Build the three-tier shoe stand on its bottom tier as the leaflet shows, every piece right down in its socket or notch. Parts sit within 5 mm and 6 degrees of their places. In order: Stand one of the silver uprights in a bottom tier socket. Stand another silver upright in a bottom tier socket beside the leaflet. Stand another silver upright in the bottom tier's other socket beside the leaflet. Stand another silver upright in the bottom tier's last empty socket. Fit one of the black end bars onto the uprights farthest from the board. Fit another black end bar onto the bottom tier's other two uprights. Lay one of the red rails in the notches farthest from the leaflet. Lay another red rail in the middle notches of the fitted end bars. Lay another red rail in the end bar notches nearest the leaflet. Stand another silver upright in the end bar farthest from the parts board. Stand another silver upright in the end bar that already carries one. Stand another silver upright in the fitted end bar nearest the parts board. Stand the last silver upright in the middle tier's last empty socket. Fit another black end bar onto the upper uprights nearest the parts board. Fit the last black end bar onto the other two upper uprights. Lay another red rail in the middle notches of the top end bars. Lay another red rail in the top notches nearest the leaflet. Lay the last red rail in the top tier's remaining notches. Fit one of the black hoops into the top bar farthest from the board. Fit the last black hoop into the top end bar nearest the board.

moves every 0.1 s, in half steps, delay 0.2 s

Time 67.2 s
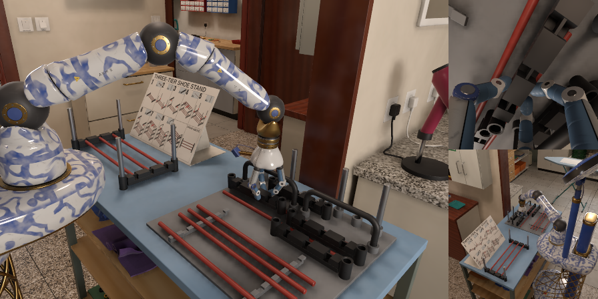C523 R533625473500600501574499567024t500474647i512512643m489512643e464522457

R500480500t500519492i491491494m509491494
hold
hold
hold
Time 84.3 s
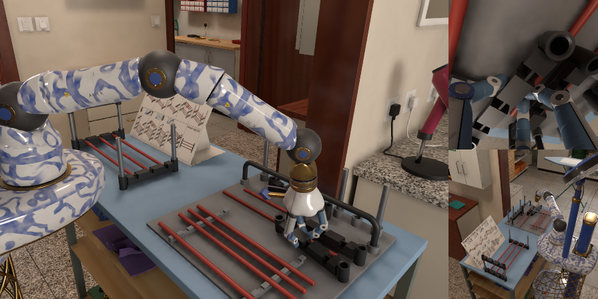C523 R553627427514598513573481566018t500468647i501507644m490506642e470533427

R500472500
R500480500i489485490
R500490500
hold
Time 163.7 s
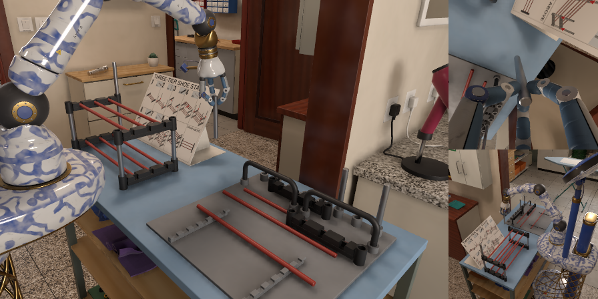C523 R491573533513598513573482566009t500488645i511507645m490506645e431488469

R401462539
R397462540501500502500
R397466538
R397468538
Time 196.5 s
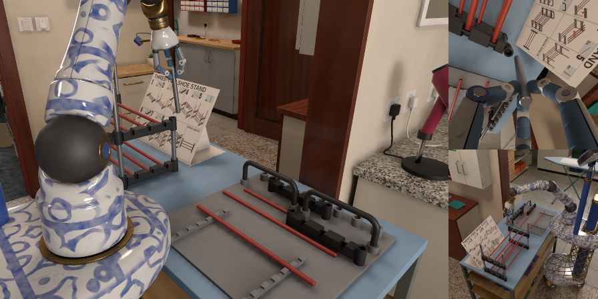C523 R459553530518597518572475564010t500487645i512507645m490506645e445493437

hold
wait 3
R502500499
hold
hold
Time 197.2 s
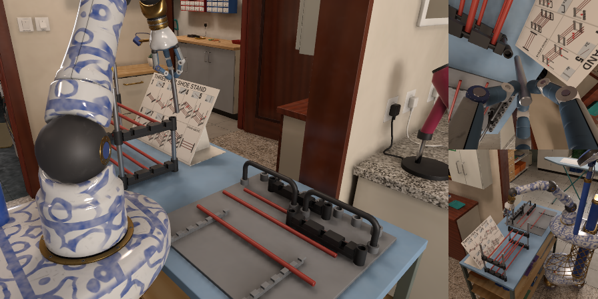C523 R459553530518597518572475564010t500487645i512507645m490506645e445493438

hold
R499492498497500503500
R499488496494498506500
R498490494491498510500i476483480
R496496495491498510500
R498506494493500509500
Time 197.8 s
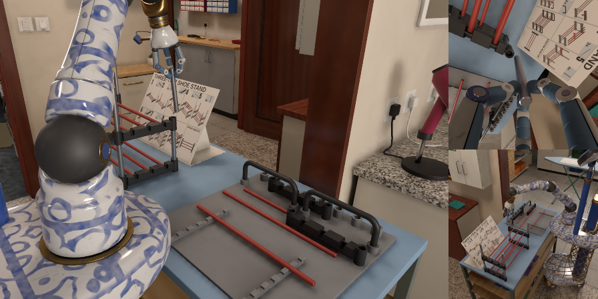C523 R458552530516597516572478565010t500487645i512507645m490506645e446494438

R498512494492500507500
R499508496
hold
R500500500501500502500
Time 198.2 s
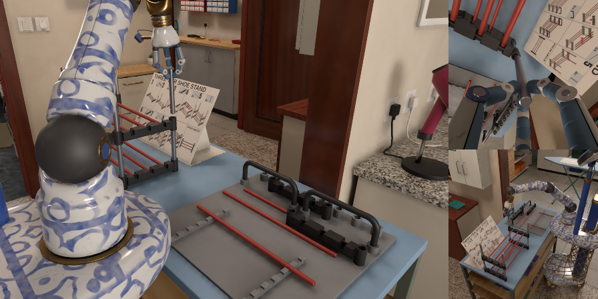C523 R458553528509599510573486567010t500487645i512507645m490506645e447497441

R500500500
hold
hold
R500504500
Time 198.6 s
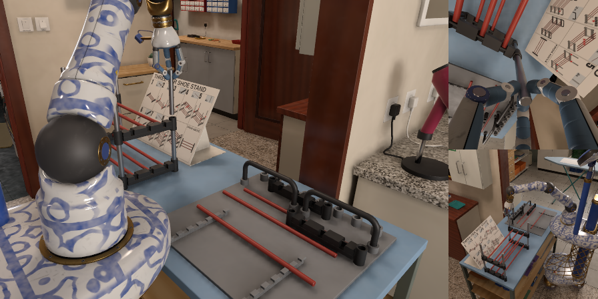C523 R458553528508599510573487567010t500487645i512507645m490506645e448497441

R502508499499500498500
R503512501
R500512500
R500512500
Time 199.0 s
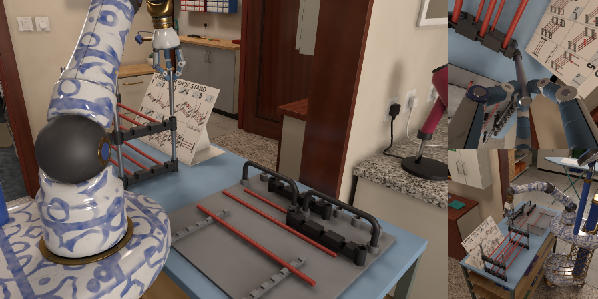C523 R458554528509599510573487567010t500487645i512507645m490506645e448497441

R500510500
R500510500
R500510500
R499510498
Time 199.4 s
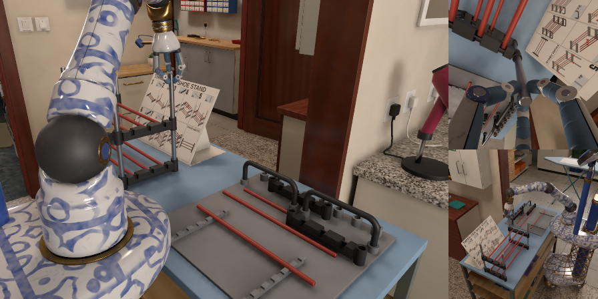C523 R458557529509599510573487567010t500487645i512507645m490506645e448497442

R499512498
R500512500
R502512499
R502508499
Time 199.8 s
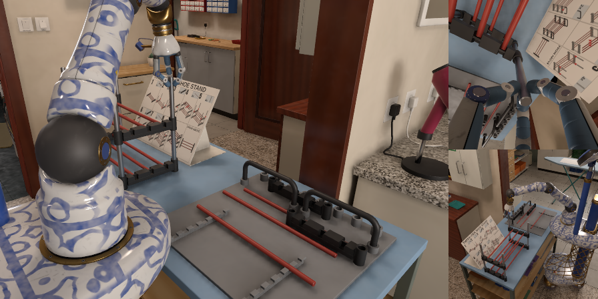C523 R458559528509599510573487567010t500487645i512507645m490506645e448497441

hold
Rt500520488i475482480
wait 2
R500504500t500512494i485489490m514493492
Rt500501499i498499499m502499499
Rt500499500i501500500m499500500
Rt500498500i501500500m499501500
Rt500498500i501500500m499501500
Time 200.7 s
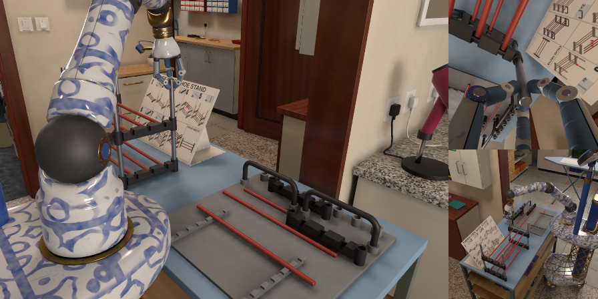C523 R458561528509599510573487567011t500487646i512507646m489506646e448497441

Rt500498500i501501500m498501500
Rt500495500i504503500m494503500
Rt500495500i505503500
Rt500496501i503502501m496503501
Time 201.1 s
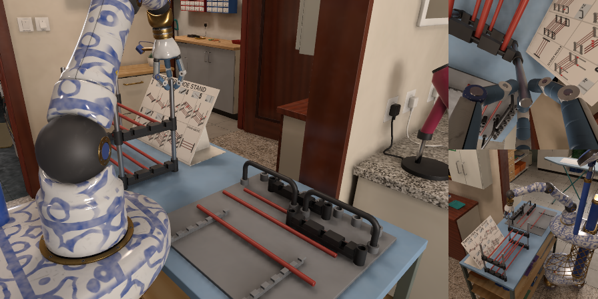C523 R458561528509599510573487567016t500484646i514508646m487507646e448497442

hold
R500488500t500494501i505503501m495503501
R500470500t500489500i509505500m490505500
R505452496t500487500i511506500m488506500
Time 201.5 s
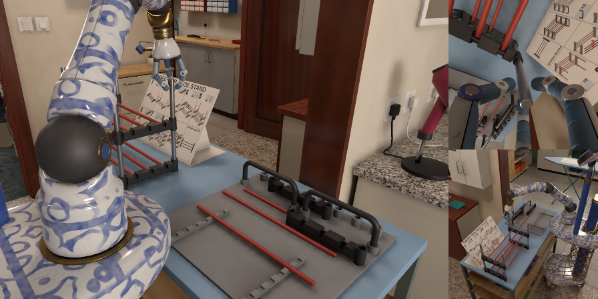C523 R458561528509599510573487567026t500479646i518511647m482511646e448497442

R518446485m491505500
R541456471
R569482455
R589508446
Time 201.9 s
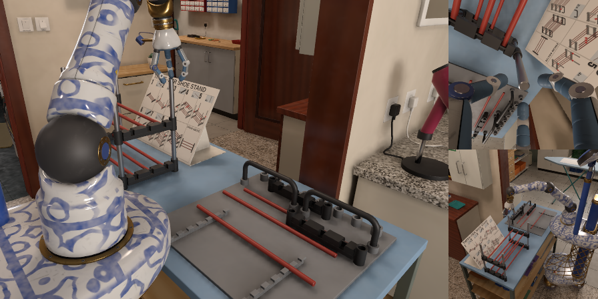C523 R459553527509599510573487567050t500466647i528516647m472516647e448496440

R599526442
R597536443
R597544445
R596548447
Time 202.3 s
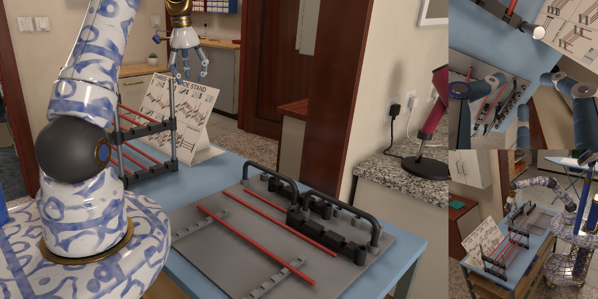C523 R476553517509599510573486567054t500465647i530517647m470517647e454489432

R594550448
R594552446499500498500
R592552449
R590554449
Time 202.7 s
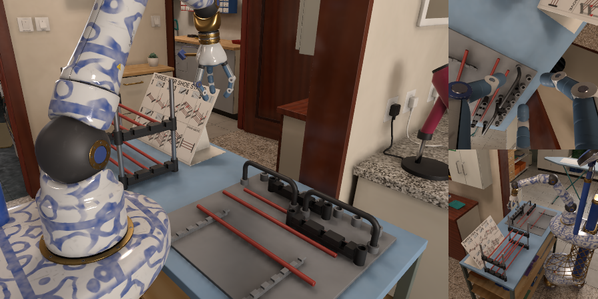C523 R496563507509599510573486567054t500465647i530517647m470517647e461486426

R592554449
R592554447
R592556447
R590556448
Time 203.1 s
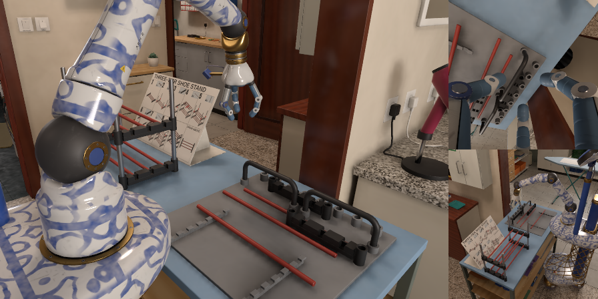C523 R515574496510599510573486567054t500465647i530517647m470517647e469488424

R589556446501502497500
R587554446
R588558444
R587562444
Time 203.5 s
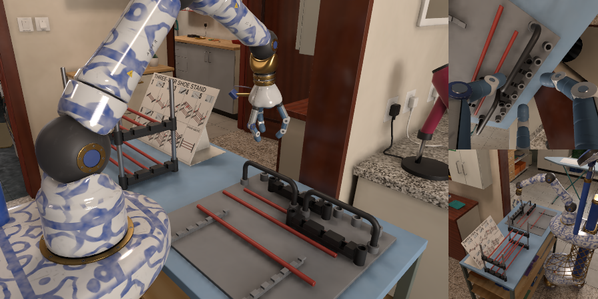C523 R534586486510599510573486567054t500465647i530517647m470517647e479492423

R583566448
R575574453
R563586463501500497500
R546586475
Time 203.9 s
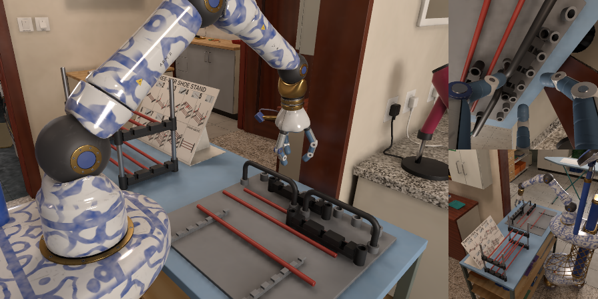C523 R552599474510599511573485566054t500465647i530517647m470517647e491500421

R528574488
R513548500
R503524503
hold
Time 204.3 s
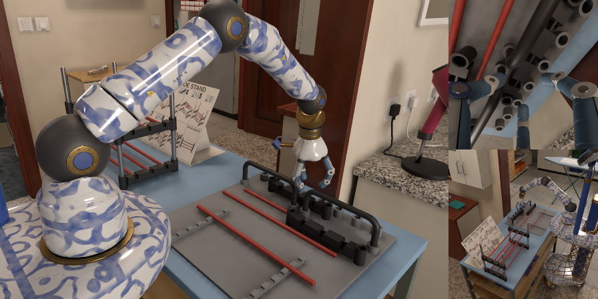C523 R563616469511599511573485566054t500465647i530517647m470517647e501510421

hold
hold
hold
R503504508502500499500
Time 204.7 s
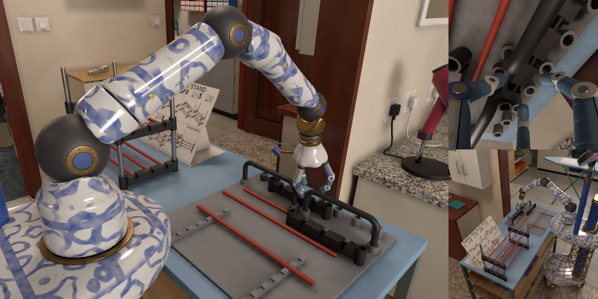C523 R563619469511599511573484566054t500465647i530517647m470517647e502512422

R505510513506498498500
R506520513
R505526507
R503528503
R503524503
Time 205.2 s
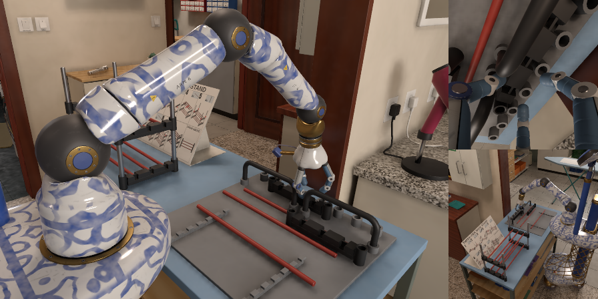C523 R564621471512598514573482566054t500465647i530517647m470517647e503514422

R503520501
R501514502
R500508500
hold
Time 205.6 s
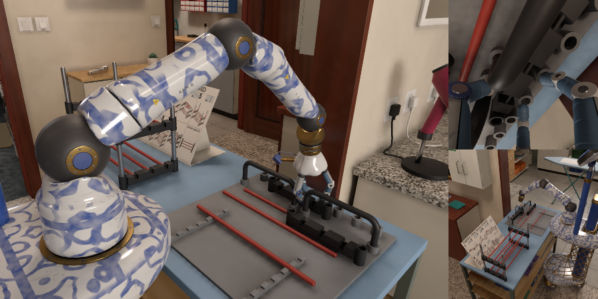C523 R565626472512598514573482566054t500465647i530517647m470517647e505518424

hold
Rt500503500i497498500m503499500
Rt500505500i495497500m505497500
Rt500505500
Rt500505500i495497500m505497500
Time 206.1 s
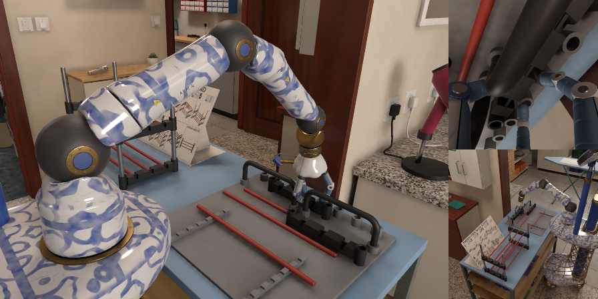C523 R565628472512598514573482566053t500466647i529517647m470517647e505519424

Rt500505500i495497500m505497500
Rt500506500i495497500m505497500
Rt500501500i495497500m505497500
Rt500500499i494496499m501500499
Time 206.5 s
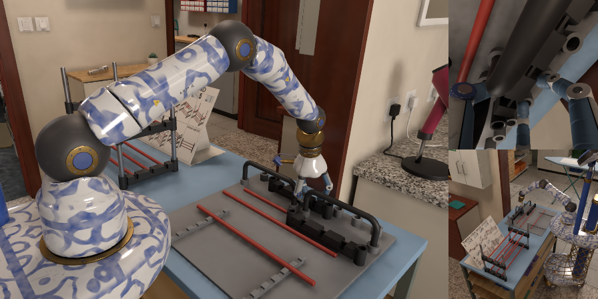C523 R565628472512598514573482566040t500471647i524514647m476514647e505519424

Ri494496499m500500499
Rt500503499i497498499m503498499
Rt500511497i492494496m510494496
Rt500517494i485490491m517490492
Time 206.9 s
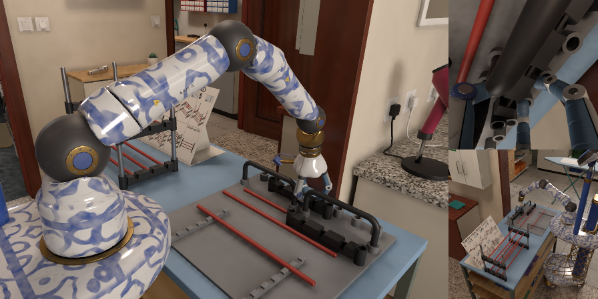C523 R565627472512598514573482566036t500471647i520512647m478513647e505519424

R500496500t500520492i481487488m520487489
R500488500i484488490m517487490
R500478500t500520492i490488494m509488494
R500472500t500518492i496488496m503489497
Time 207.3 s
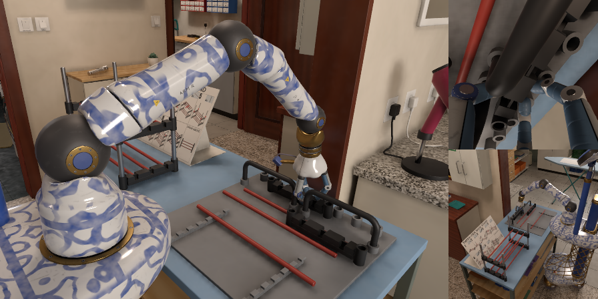C523 R565627472512598514573482566025t500473647i513511644m487511644e505519424

R500470500i498487497m500488498
R500472500
R500474500t500519492i499486496m500487497
R500482500
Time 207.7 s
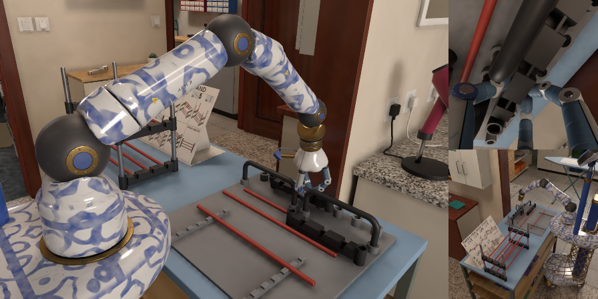C523 R565622472512598514573482566020t500472647i509510643m491510642e504516423

R500492500t500520492i500486497m500487498
hold
Ri502486497m498486497
R500494500
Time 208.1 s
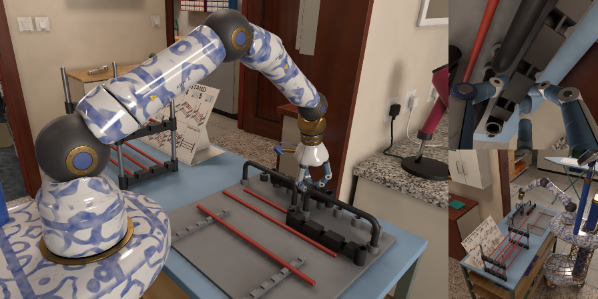C523 R565619472512598514573482566020t500471647i509509643m491509642e503514422

R500472500500502500500
R498444501500504500500t500522491i502486497m497486498
R494414502501508502500
R489394506501512502500
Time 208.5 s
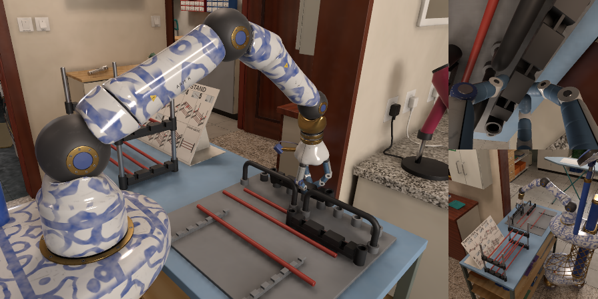C523 R565617472512598514573482566020t500471647i509508643m491508643e502513422

R479386512501516504500
R466386518501518504500
R450398526502524506500
R433414532502530506500
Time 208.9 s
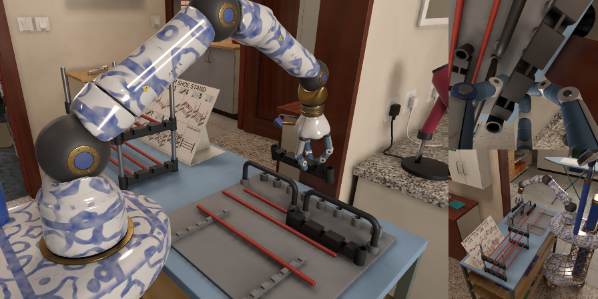C523 R563597473512598513578482560020t500471647i509508643m491508643e496503420

R414430538503536508500
R402446541503538508500
R396462541503538508500
R393470539503540508500
